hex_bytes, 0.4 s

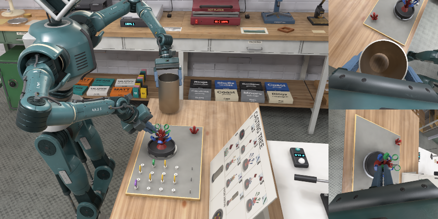R -67 741 1072, 53 76 38, 78 -62 14, 5. L 4 718 1412, 7 83 -56, -99 0 -14, 99. Base. Camera 866, -1 52 85, 100 2 0

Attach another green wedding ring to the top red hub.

7FB804811800800800D0580080080080080080037D800800800
